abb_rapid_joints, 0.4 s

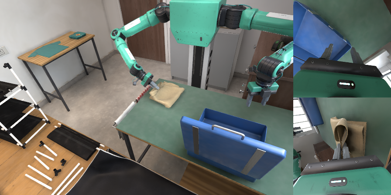R joints 52 58 -88 110 -62 29 -164, 454 -121 813, 3 84 -54, -2 -54 -84, 7. L joints 90 76 -96 103 89 -85 -122, 524 486 964, -1 0 -100, -52 86 1, 60. Torso joints 653. Base. Camera 1311 428 1610, -60 -46 -65, -52 84 -11
T_ROB_R: MoveAbsJ [51.5,57.7,-88.4,110.2,-62.0,28.9,-163.5], vmax, fine, tool0;
T_ROB_R: g_MoveTo 6.6;
T_ROB_L: MoveAbsJ [90.0,76.0,-95.7,102.8,88.7,-85.0,-122.0], vmax, fine, tool0;
T_ROB_L: g_MoveTo 60.0;
Set_torso [653.2];
Set_base [0.0,0.0,0.0];

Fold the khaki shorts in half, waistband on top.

T_ROB_R: MoveAbsJ [53.5,57.3,-91.2,108.7,-66.9,29.4,-159.7], vmax, fine, tool0;
T_ROB_R: g_MoveTo 6.2;
